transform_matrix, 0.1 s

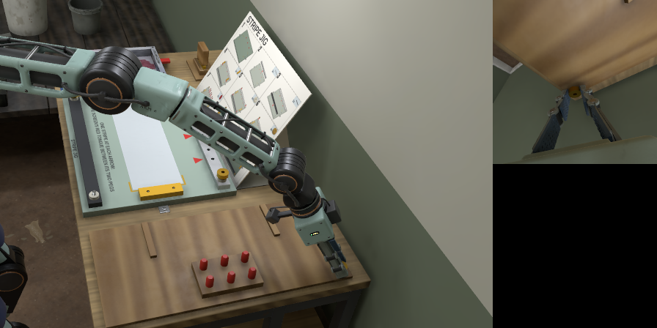R 787 -349 33, 50 -18 -85, 33 95 -1, 26. Base. Camera 241 -1023 943, 32 71 -63, 94 -32 12
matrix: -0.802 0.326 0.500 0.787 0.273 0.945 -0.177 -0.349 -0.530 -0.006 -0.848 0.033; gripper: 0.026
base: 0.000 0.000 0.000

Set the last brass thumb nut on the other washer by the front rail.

matrix: -0.804 0.327 0.497 0.787 0.274 0.945 -0.178 -0.349 -0.528 -0.006 -0.849 0.035; gripper: 0.001
